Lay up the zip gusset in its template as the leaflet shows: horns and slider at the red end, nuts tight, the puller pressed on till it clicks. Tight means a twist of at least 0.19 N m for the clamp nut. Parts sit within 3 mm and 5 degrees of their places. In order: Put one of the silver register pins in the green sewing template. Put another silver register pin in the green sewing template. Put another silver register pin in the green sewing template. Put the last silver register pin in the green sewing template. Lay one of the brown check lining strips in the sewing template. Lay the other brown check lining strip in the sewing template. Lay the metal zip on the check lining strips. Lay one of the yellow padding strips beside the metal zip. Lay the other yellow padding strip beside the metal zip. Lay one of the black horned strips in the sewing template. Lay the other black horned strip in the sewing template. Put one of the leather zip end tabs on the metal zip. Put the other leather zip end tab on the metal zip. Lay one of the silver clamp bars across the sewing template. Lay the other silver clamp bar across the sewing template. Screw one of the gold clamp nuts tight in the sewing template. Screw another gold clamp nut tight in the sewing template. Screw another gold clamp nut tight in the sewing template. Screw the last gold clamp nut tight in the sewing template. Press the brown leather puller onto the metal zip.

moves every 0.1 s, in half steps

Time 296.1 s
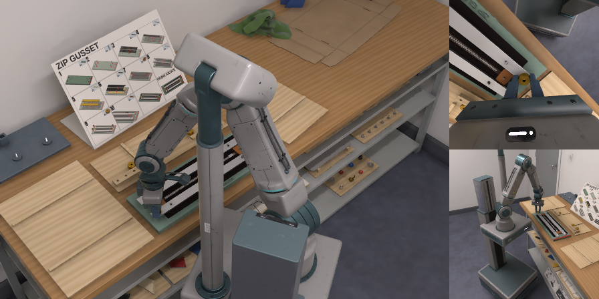C546 R448841511500600500486500401023e499710499

R501498496500616502500
R501498496498616501500
R501498496498616501500
R501498496498618501500
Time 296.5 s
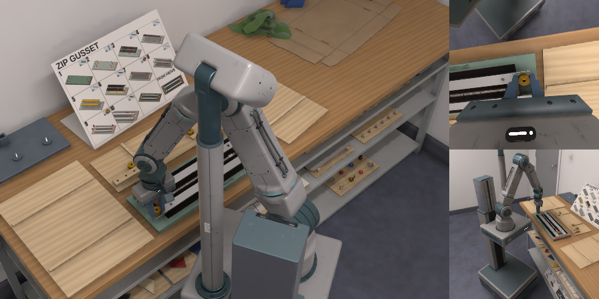C546 R448841511500600500415501448023e496710493

R499498496498618501500
R499498496500616502500
R499498496500616502500
R499498496497618503500
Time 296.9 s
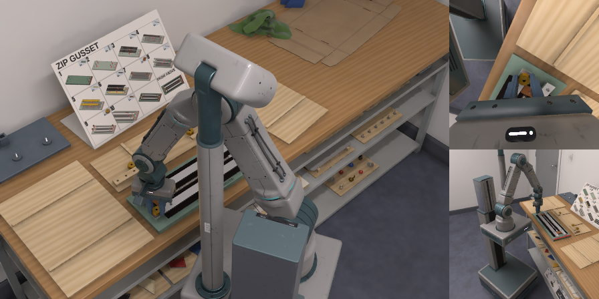C546 R448841511501600500406501534023e493710487

R499498496499616504500
R499498496500616502500e484502465
R499498496500616502500
R499498496500618502500
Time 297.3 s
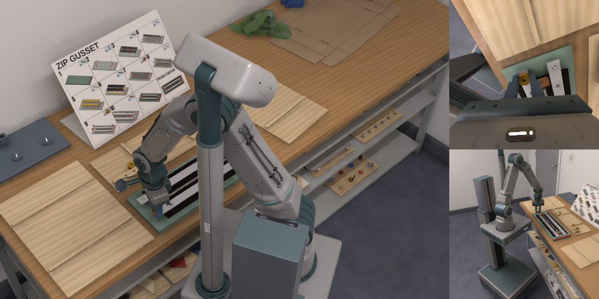C546 R448841511501600501456500590023e490710480

R499498496498618501500
R499498496498608501500
R499498496500566502500
R499498496500524502500
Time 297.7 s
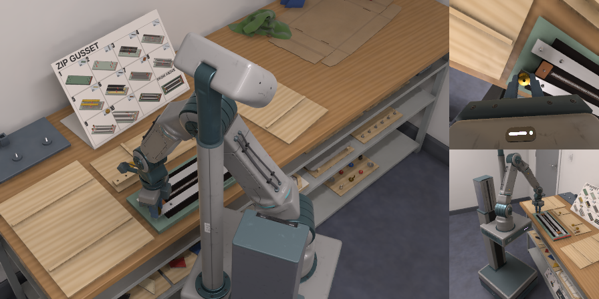C546 R448841511500600500529500596023e487711475

hold
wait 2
R500500500500500500500
hold
hold
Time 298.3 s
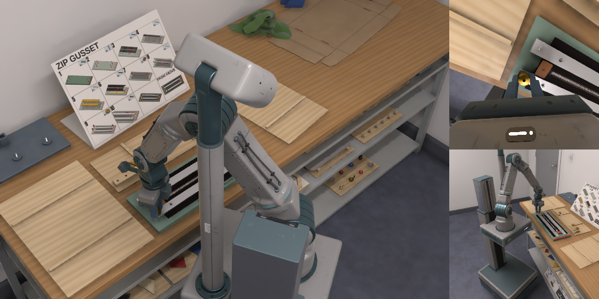C546 R448841511500600500531500595023e487711474

hold
R499500498500450500515
R499498496500402500511
R500498498500388500500
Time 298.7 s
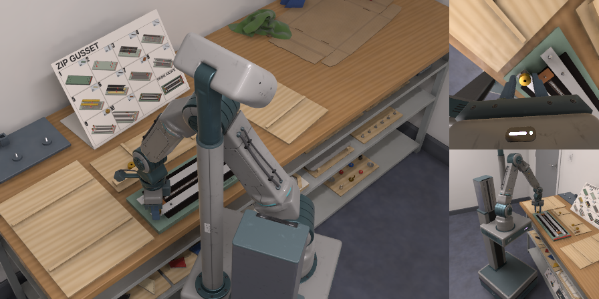C546 R448841510500600500484500599034e489710477

R500500498500388498500
R500500498502388499500
R500500500500388500500
R502498500500388500500
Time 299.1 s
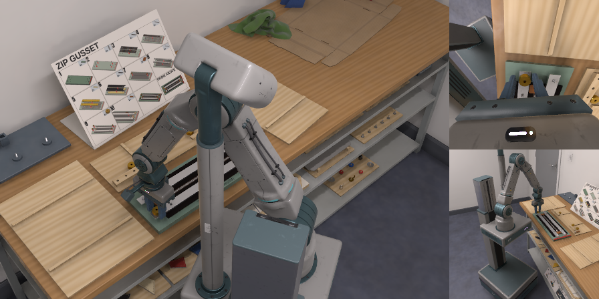C546 R448841510500600500421500562034e492710483

R502500500500388500500
R500500498500388498500
R500500500502388499500
R500500500500388500500
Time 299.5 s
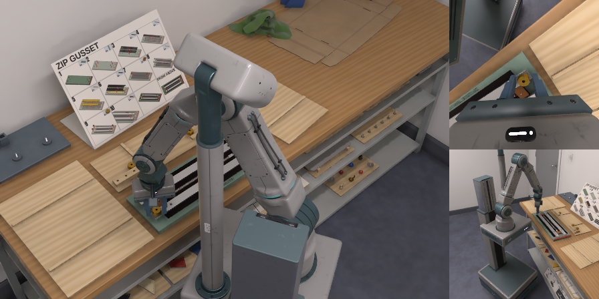C546 R448841510500600500402500481034e495709489

R502500500500388498500
R501500502500388498500
R500500500500388498500
R502500500500388500500
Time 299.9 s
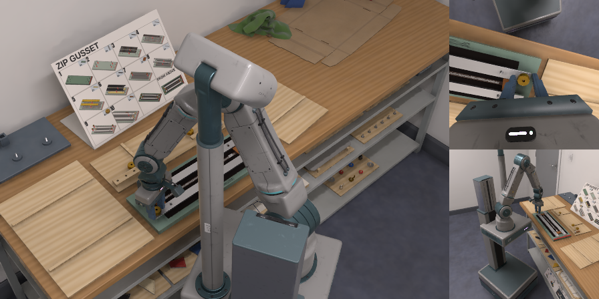C546 R448841510500600500459500409034e498710496

R502500500500388500500
R500500500502390499500
R500500500502390499500
R500500500500388498500
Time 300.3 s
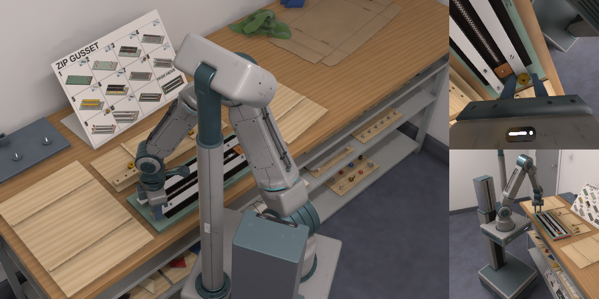C546 R448841510500600500542500409034e501711502

R501500502500388498500
R500500502500388498500
R500500500500388498500
R500500500500388500500
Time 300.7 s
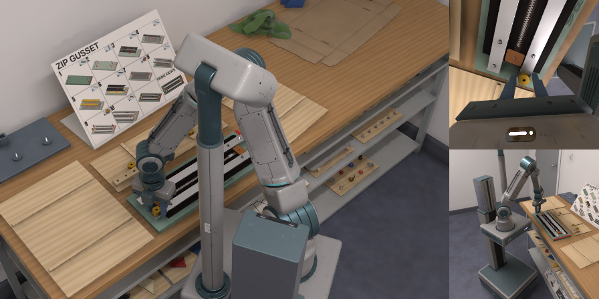C546 R448841510500600500596500472034e504713510

R500500500500388500500
R500502500500390498500
R500502500500390498500
R500500500500388498500
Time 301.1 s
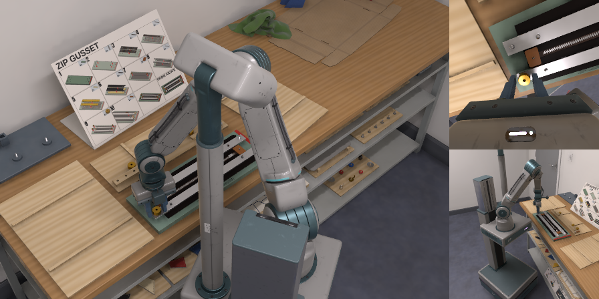C546 R448841510500600500585500553034e508718519

R502500500500396498500
R500500500500436500500
R500500498500478500500
R500500498
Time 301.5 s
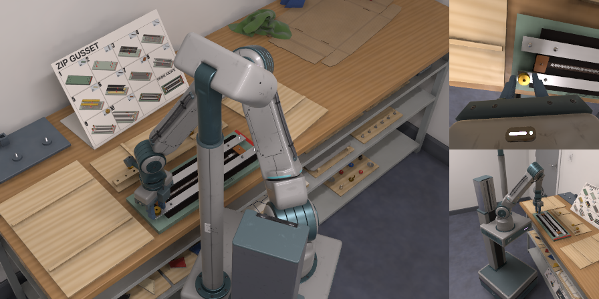C546 R448841510500600500557500582034e510721525

hold
R500500500500508502483
R500500500500548502500
R500500500500590502500
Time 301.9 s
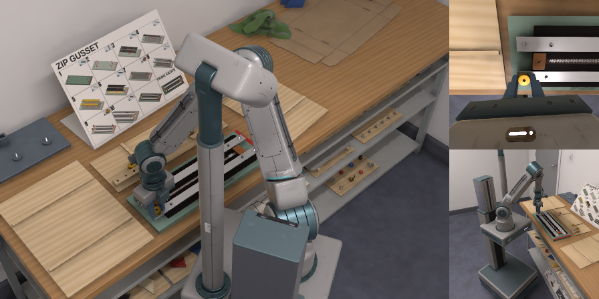C546 R448841510500600500576500565025e510720523

R500500498500608502500
R500498498500612502500
R500498498500612502500e481478454
R500498498500612502490
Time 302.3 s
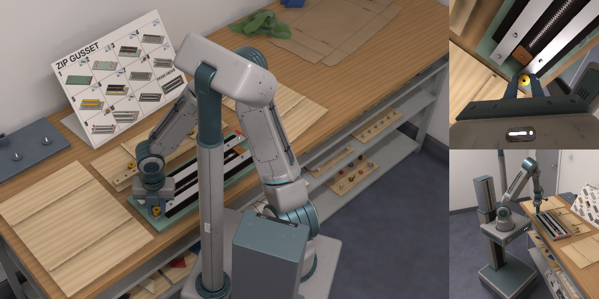C546 R448841510500600500599500487025e506715514

R500498498500612502500
R500498498500612502500
R500498498500612502500
R500498498499612504500
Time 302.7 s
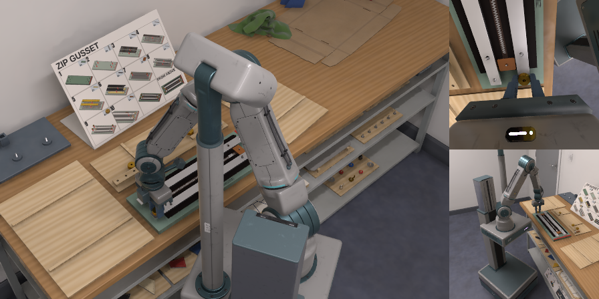C546 R448841510500600500555500417025e502712506

R500498498499612504500
R500498498500612502500
R500498498500612500500
R501498496500612502500
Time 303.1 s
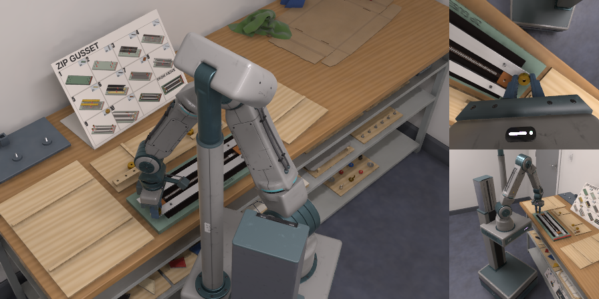C546 R448841511500600500473500404025e499711499

R501498496500612502500
R501498496498612501500
R501498496498612501500
R501498496498612501500
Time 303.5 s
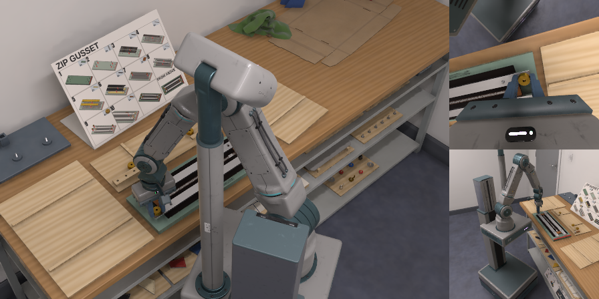C546 R448841511500600501410501457025e496710493

R501498496498612501500e486498467
R499498496498612501500
R499498496498612501500
R500498494499612504500
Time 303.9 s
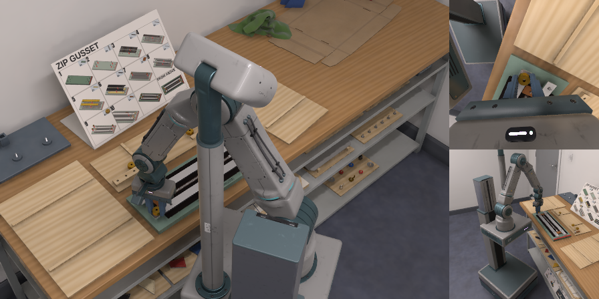C546 R448841511501600500408501540025e493710486

R500498494500612502500
R500498494498612501500
R500498494498612501500
R500498494498610501500
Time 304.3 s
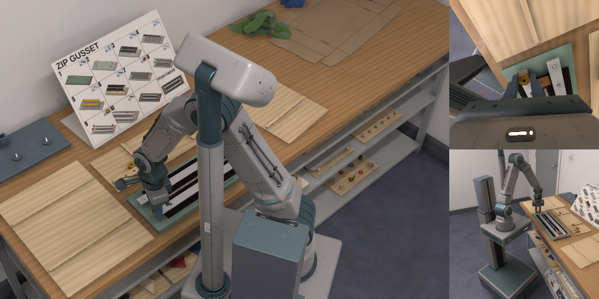C546 R448841511500600500460500592025e490710480

R500498494498610501500
R500498494498604501500
R500498494498566500500
hold
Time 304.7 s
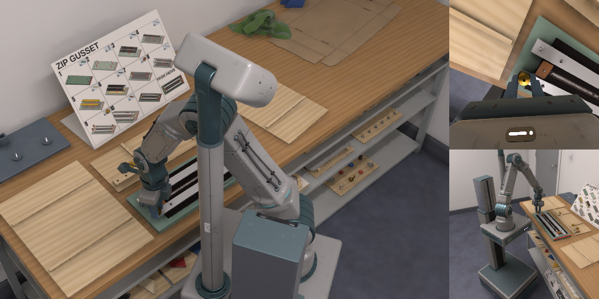C546 R448841511500600500530500596025e487711475

hold
hold
R500500498500500500500
hold
hold
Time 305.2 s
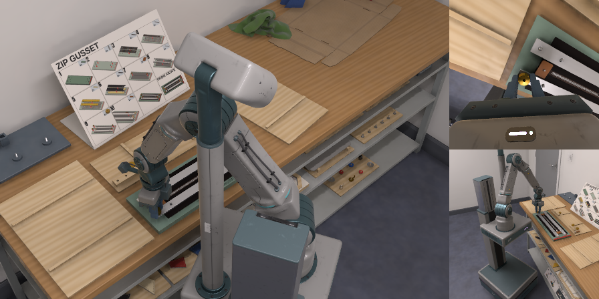C546 R448841511500600501530499595025e487711475

hold
R500500500500500500500
hold
hold
hold
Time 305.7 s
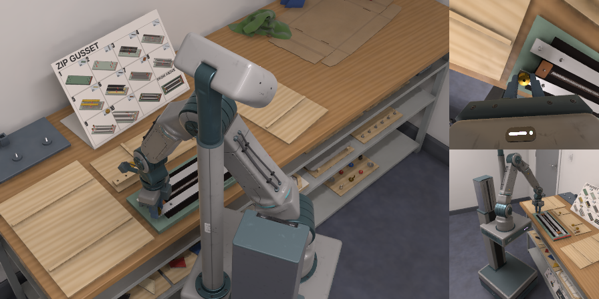C546 R448841511500600501531499595025e487711475

R499500498500450500515
R499498496500402500509
R499498496500386500500
R500498498500386498500
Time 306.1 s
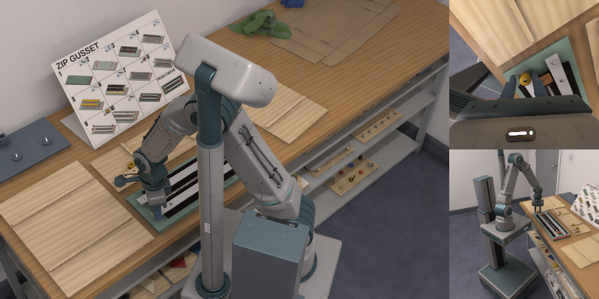C546 R448841510500600500464500593034e490710479

R502500500500388498500
R500500500500388500500
R500500500502388500500
R500500500502388500500
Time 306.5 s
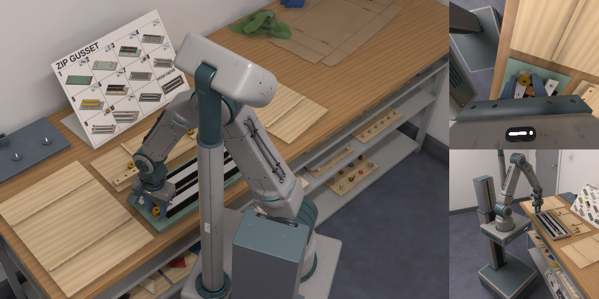C546 R448841510500600500406500534034e493710485

R500500500500388498500
R501500502500388498500
R502500500500388498500
R500500500500390498500
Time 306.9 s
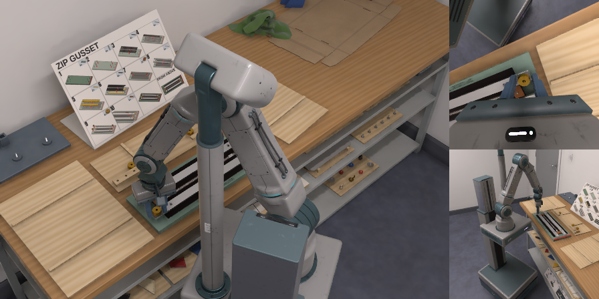C546 R448841510500600500413500451034e496710492

R500500500500390500500
R500500500500388500500
R502500500500388498500
R500500500502388499500
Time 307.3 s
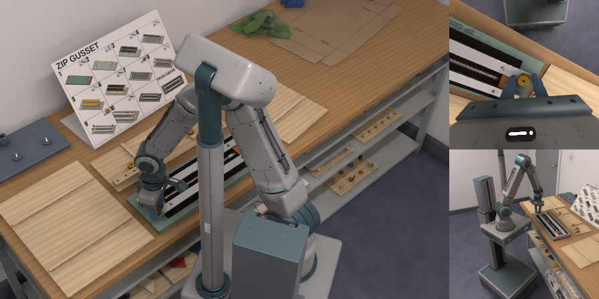C546 R448841510500600500479500402034e499710498

R500500500500388498500
R502500500500388498500
R501500502500388500500
R500500500500388500500
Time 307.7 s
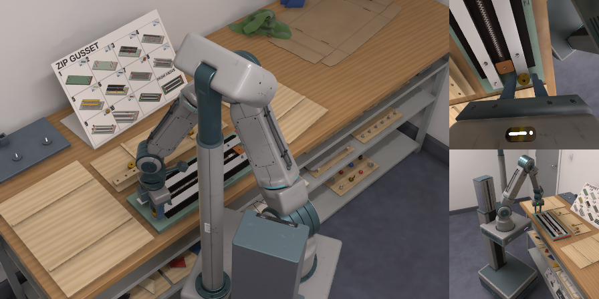C546 R448841510500600500560500420034e502712505

R500500500500390498500
R500500500502390499500
R500500500500388498500
R502500500500388498500
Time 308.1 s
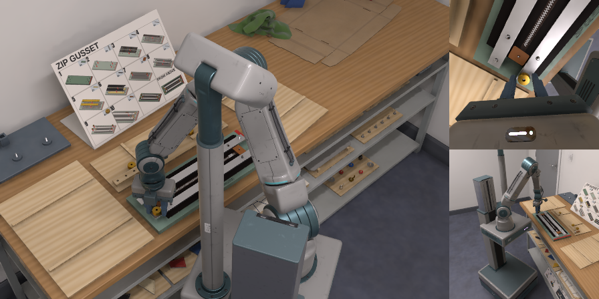C546 R448841510500600500600500493034e505715513

R500502500500388500500
R500502500500388500500
R500500500500388498500
R500500500500396498500
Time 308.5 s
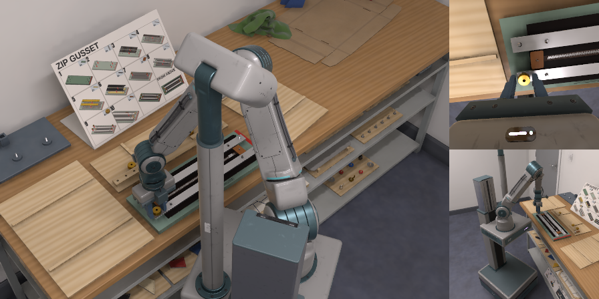C546 R448841510500600500572500570034e509720523

R500500500500436500500
R500500500500478500500
hold
hold
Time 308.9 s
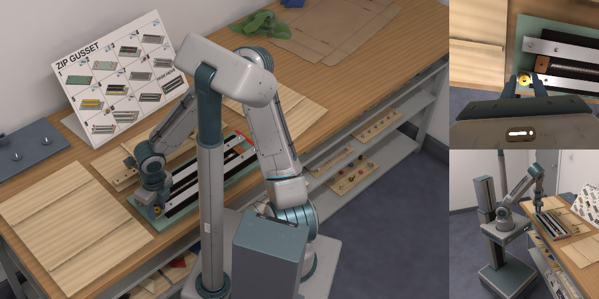C546 R448841510500600500557500582034e511722526

R502500500500548502484
R502500500500596502500
R500498498500612502500
R500498498500612502500
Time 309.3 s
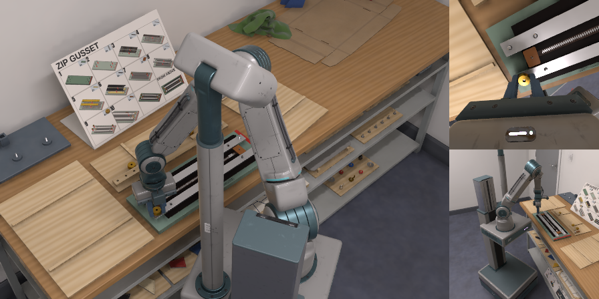C546 R448841510500600500592500539024e508718520

R500498498500612500500
R500498498500612500492
R500498498500612502500
R500498498500612502500
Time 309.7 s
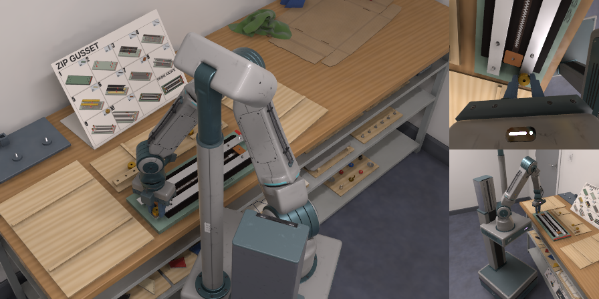C546 R448842510500600500585500447024e504714511

R500498498500612502500
R500498498500612502500
R500498498500612502500
R500498498500612502500
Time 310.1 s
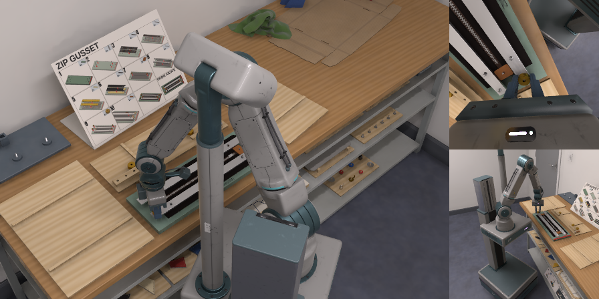C546 R448842510500600500515500401024e501712503

R500498498498612501500
R500498498498612501500e485492463
R500498498500612502500
R500498498500612500504
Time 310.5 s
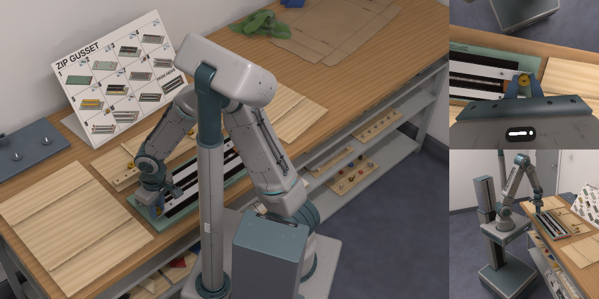C546 R448842511500600500444500417023e497710496

R499498498498612501500
R499498498498612501500
R499498498498612501500
R499498496500612502500
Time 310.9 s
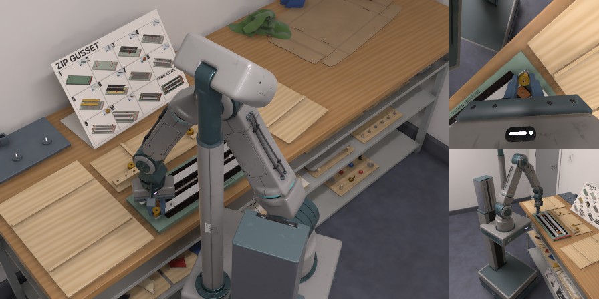C546 R448842511500600500400500498023e494710490

R499498496500612502500
R499498496500610502500
R501498496498610501500
R501498496498612501500
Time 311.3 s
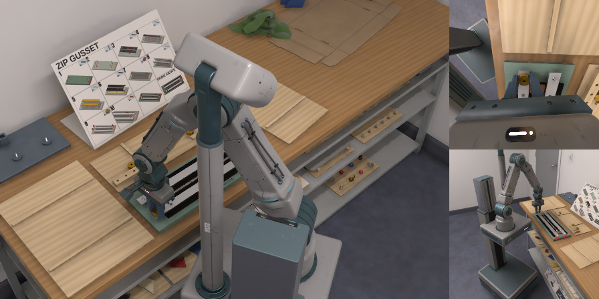C546 R448842511500600500425500566023e491710484

R501498496500612502500
R501498496500612502500
R501498496498612501500
R501498496498604500500
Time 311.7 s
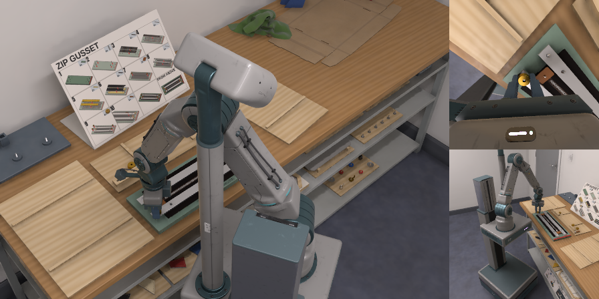C546 R448842511500600500511500599023e488711478

R501498494498564500500
R500498494500522500500
hold
hold
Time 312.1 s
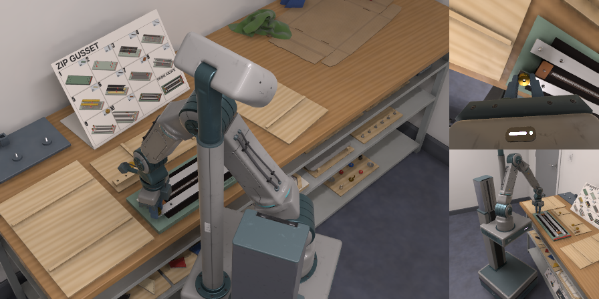C546 R448842511500600501530499595023e487711475

hold
R500500498500500500500
hold
hold
hold
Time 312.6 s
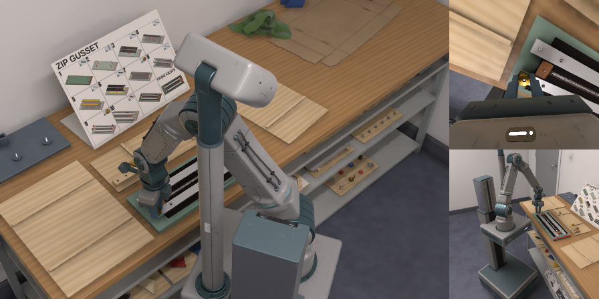C546 R448842511500600501531499595023e487711475

R500500500500500500500
hold
hold
hold
R501500496500448500515
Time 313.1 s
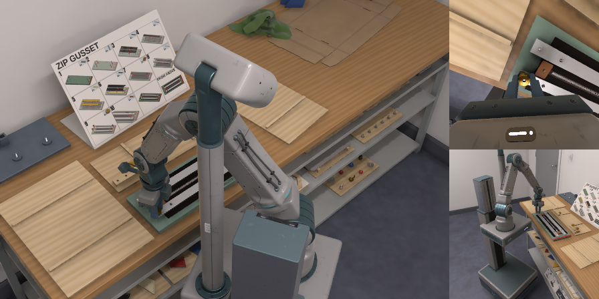C546 R448842511500600501527499596023e487711475

R500498494500400500511
R499498496500386498500
R500498500500388498500
R502500500500388500500
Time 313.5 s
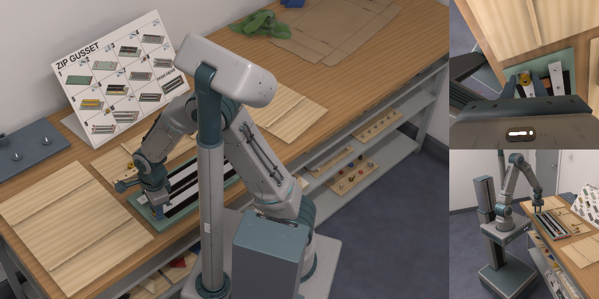C546 R448842510500600500445500583034e490710481

R502500500500388500500
R502500500500388498500
R500500500500388498500
R500500500500388500500
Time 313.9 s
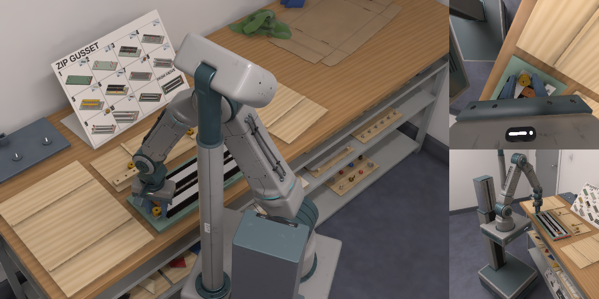C546 R448842510500600500401500513034e493710488

R500498500500388500500
R500500500502388500500
R500500500502388499500
R502500500500388498500
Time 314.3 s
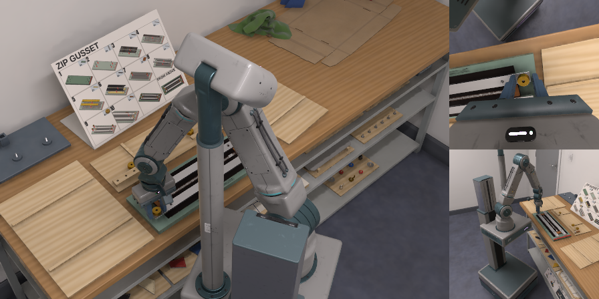C546 R448842510500600500425500434034e496710493

R500500502500388498500
R500500502500390498500
R500500500500390498500
R502500500500388500500
